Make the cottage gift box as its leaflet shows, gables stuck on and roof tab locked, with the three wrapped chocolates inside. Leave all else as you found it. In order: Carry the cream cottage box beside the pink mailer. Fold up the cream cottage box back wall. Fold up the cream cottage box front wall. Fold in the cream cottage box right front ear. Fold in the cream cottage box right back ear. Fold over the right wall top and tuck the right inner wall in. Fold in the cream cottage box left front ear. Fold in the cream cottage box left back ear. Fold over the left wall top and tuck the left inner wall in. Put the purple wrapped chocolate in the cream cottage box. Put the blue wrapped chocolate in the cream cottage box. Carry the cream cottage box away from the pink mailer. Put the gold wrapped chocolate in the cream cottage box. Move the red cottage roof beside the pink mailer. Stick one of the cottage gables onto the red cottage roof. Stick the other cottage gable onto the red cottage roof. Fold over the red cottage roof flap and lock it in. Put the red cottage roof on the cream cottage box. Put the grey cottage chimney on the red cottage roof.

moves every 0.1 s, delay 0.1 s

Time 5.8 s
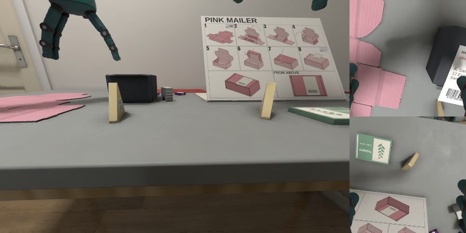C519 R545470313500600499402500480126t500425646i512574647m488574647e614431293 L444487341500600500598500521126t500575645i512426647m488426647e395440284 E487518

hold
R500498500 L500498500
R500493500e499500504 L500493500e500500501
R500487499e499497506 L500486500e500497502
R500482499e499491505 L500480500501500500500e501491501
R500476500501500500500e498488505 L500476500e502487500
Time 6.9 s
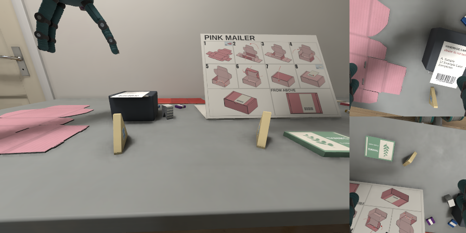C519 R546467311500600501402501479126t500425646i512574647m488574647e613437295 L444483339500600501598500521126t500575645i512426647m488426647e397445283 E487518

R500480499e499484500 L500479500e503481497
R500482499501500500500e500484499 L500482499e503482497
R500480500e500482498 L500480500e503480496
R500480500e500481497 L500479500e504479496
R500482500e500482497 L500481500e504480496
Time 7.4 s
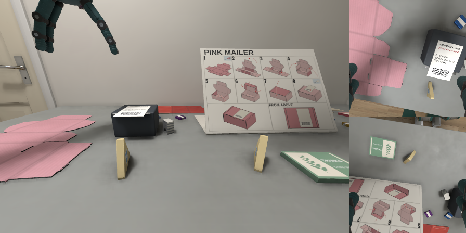C519 R546468310500600502402501480126t500425646i512574647m488574647e613439293 L445483338499600502598500521126t500575645i512426647m488426647e399446280 E487518

R500482499e500483497 L501482500e504481495
R500482499e499484497 L500482499e505482495
R500484500e499484497 L500483500e505482494
R500484501e499485496 L500485500e507482494
R500485501e498486496 L500486500e508482493
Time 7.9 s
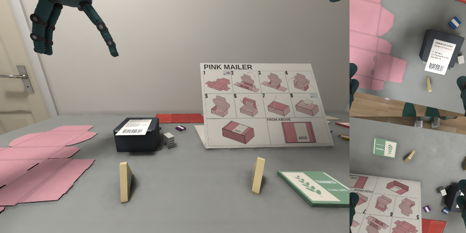C519 R546470308500600501402501480126t500425646i512574647m488574647e612442290 L445485336499600502598500521126t500575645i512426647m488426647e403448276 E487518

R500489501499500500500e498488495 L500490501e510484493
R499496502e497495498 L500499502499500499500e510491495
R499502503499500500500e497503502 L500505502498500499500
hold
hold
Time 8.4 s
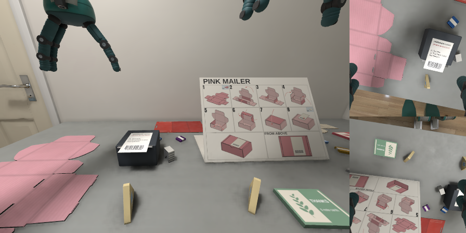C519 R546478308500600499402500479126t500425646i512574647m488574647e611449288 L445495336500600499598500521126t500575645i512426647m488426647e407452273 E487518

R500495499501500500500
hold
E504500
E521502
E551506
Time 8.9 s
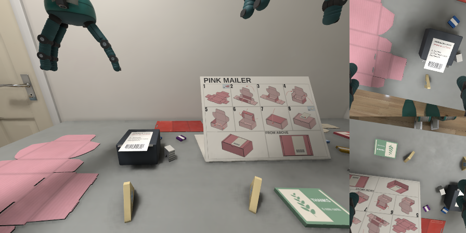C519 R547477308501600499402500481126t500425646i512574647m488574647e612449287 L446494336500600500598500520126t500575645i512426647m488426647e408452274 E488518

E585510
E614513
E633515
E638516
E630515
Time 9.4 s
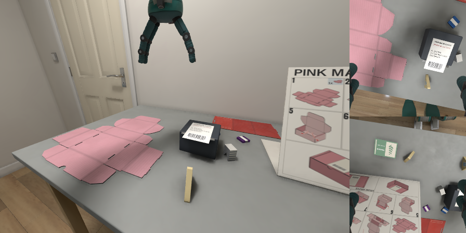C522 R579476274500600499405500532126t500425646i512574647m488574647e624448224 L506493349500600500595500468126t500575645i512426647m488426647e441451314 E518522

E609513
E576509
hold
hold
hold
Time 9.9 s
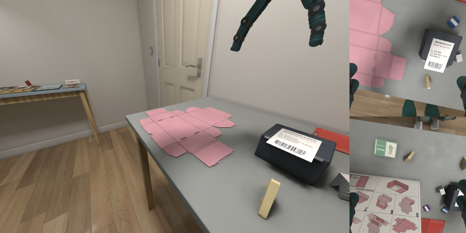C526 R589475233500600499431500572126t500425646i512574647m488574647e607447168 L559491334500600500570500428126t500575645i512426647m488426647e485450333 E545525

hold
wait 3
E495500
E479500
E452500
E421500
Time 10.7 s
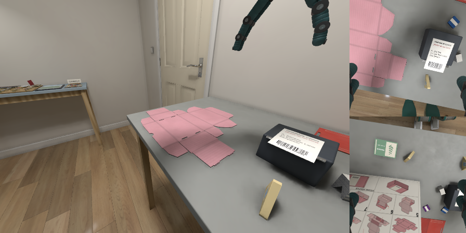C526 R589475235500600499430500571126t500425646i512574647m488574647e608447170 L557491335500600500571500429126t500575645i512426647m488426647e484450332 E544525

E392500
E368500
E351500
E342500
E340500
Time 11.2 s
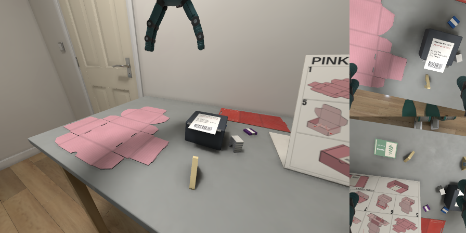C526 R573475283500600499402500521126t500425646i512574647m488574647e624447239 L492491349500600500598500479126t500575645i512426647m488426647e432450307 E511525

E348500
E363500
E386500
E415500
E448500
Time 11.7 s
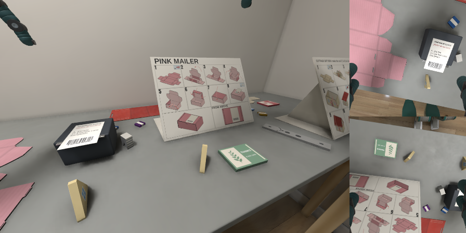C526 R515475320501600500417500445126t500425646i512574647m488574647e582447326 L410491308500600500583500556126t500575645i512426647m488426647e399450235 E465525

hold
hold
hold
hold
hold
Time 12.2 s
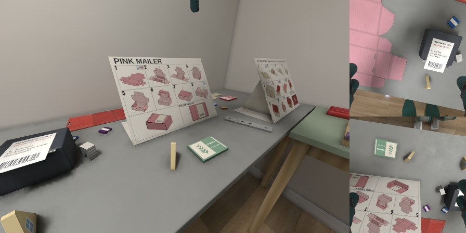C526 R499475321501600500428500430126t500425646i512574647m488574647e564447339 L398491290500600500572500570126t500575645i512426647m488426647e400450217 E455525

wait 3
R498502502500500501500
R496504504501501503500
R493506506503501504500
R491508509504501506500e506500499
R489510512504501508500e509502499
R487511514506501509500e510502499
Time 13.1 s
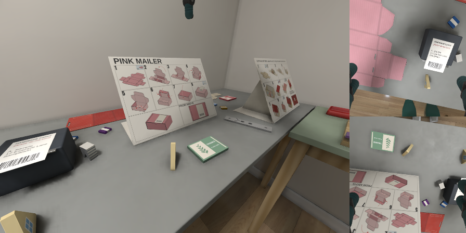C526 R496478324495600504427499431126t500425646i512574647m488574647e565447339 L398491290500600500572500570126t500575645i512426647m488426647e400450217 E455525

R485512517507500510500e510503499
R484512520509499511500e512504499
R483512522510498512500e514503498
R483511524512497513500
R483509525514496514500
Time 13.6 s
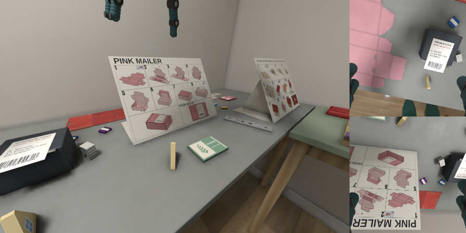C526 R487484334476595518429495430126t500425646i512574647m488574647e571449338 L398491290500600500572500570126t500575645i512426647m488426647e400450217 E455525

R483507525515494514500e518505497
R483503524517491514500e519501495
R484500521519488514500e520501494
R485495518521486514500e520501493
R486491514523484513500e521499492
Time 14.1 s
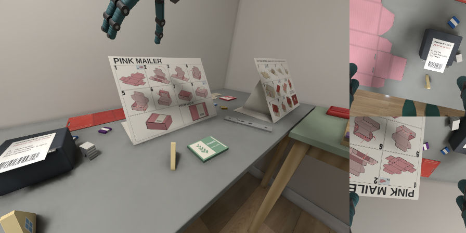C526 R477486348449577538441501420126t500425646i512574647m488574647e580451336 L398491290500600500572500570126t500575645i512426647m488426647e400449217 E455525

R486484509526481512500e520498491
R487480503528479511500e519497491
R489477497530477510500e519496490
R492471492532475508500e519494488
R495470486535474506500e518494488
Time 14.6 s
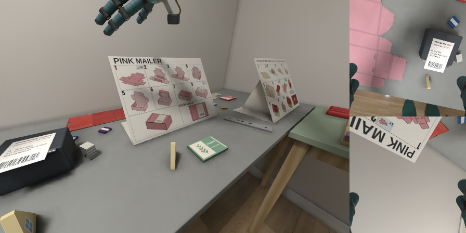C526 R469477352420542543470535411126t500425646i512574647m488574647e590450331 L398491290500600500572500570126t500575645i512426647m488426647e400450217 E455525

R497471481538474505500e516495489
R502471478540474504500e517493487
R507478475541474501500e516492486
R512487474543474498500
R516493474544474497500
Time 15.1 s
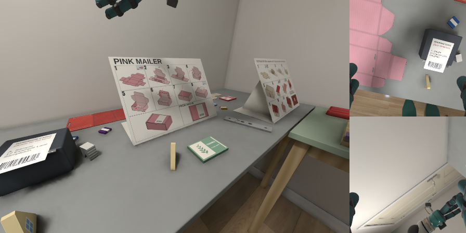C526 R469462341402514516504587451126t500425646i512574647m488574647e600446324 L398492290500600500572500570126t500575645i512426647m488426647e400450217 E455525

R521504475543475494500
R526514479541476491500
R531523485540476489500e514497486
R536530490538477486500e514499486
R540534496535478484500e513499486
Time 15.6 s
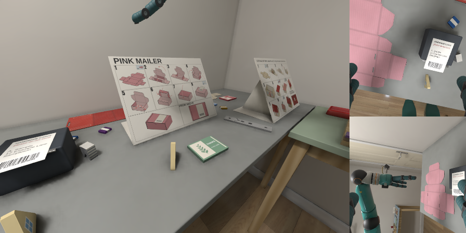C526 R481466328405528484522591534126t500425646i512574647m488574647e608443316 L398491290500600500572500570126t500575645i512426647m488426647e400450217 E455525

R545537503532480482500e512499486
R549537508529481481500e512500486
R552535512526482480500e511501487
R554533515523484478500e508501489
R554528517520486478500e509501489
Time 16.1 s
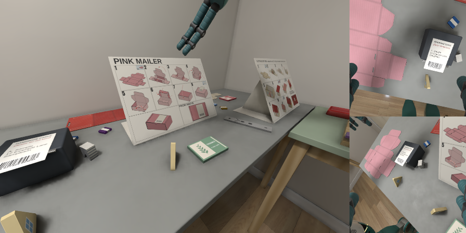C526 R508486329430568480521547586126t500425646i512574647m488574647e615443308 L398491290500600500572500570126t500575645i512426647m488426647e400450217 E455525

R554524517516487479500e508502490
R554519517514489479500e507502490
R552515516511491480500e506502491
R548511514509492481500e506502492
R544508512507494483500e505502493
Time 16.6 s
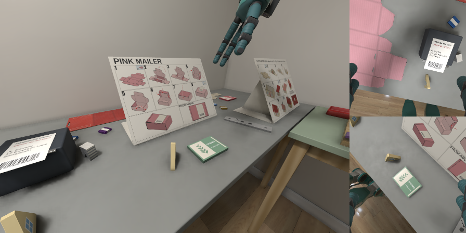C526 R539499338466594491511513599126t500425646i512574647m488574647e620444301 L398492290500600500572500570126t500575645i512426647m488426647e400450217 E455525

R539506509506495484500e504502494
R535503507504496486500e503502495
R529501506503497489500e503502496
R523501505502498491500e503501496
R517501503501499493500e501501498
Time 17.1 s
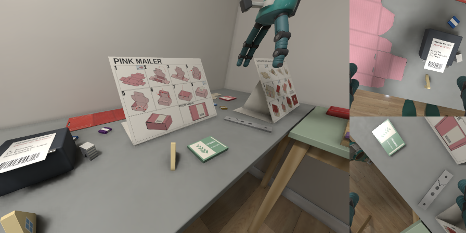C526 R560502343493600499503502600126t500425646i512574647m488574647e623445297 L398491290500600500572500570126t500575645i512426647m488426647e400450217 E455525

R510501502501499496500
R504499501501499498500
hold
hold
hold
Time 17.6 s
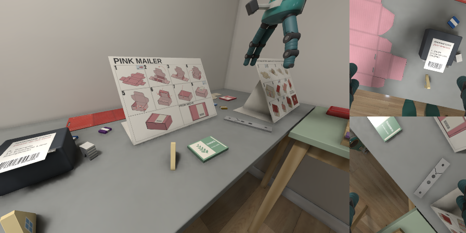C526 R566502344500600500501500600126t500425646i512574647m488574647e623445296 L398491290500600500572500570126t500575645i512426647m488426647e400450217 E455525

B500499501
B499496503
B498493505
B498489508
B497485511
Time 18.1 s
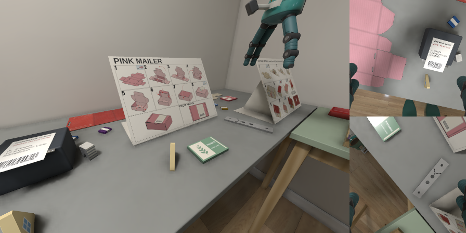C526 R566502344500600500501500600126t500425646i512574647m488574647e623445296 L398491290500600500572500570126t500575645i512426647m488426647e399450217 E455525

B496481514
B495477517
B495474519
B494472521
B494470523
